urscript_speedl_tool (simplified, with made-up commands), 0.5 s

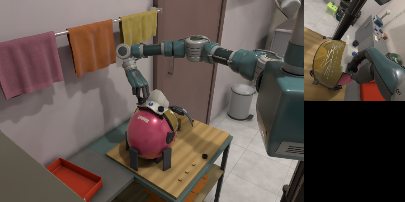R -51 554 994, -2 100 0, 61 1 -79, 18, tips 15 32 124, 24 64 124, 6 68 126, -10 43 56, -22 42 51. Base. Camera 1639, 0 50 87, 100 0 0

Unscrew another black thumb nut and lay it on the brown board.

speedl(in_tool([0.002, -0.001, -0.011, 0.00, 0.00, -0.41]), a=5)
rq_move(245)
set_thumb([0.001, -0.003, 0.000])
set_index([0.000, 0.000, 0.000])
set_middle([0.001, -0.002, -0.001])
set_ring([0.000, 0.000, 0.000])
set_little([0.000, 0.000, 0.000])
set_base([0.000, 0.000, 0.000])
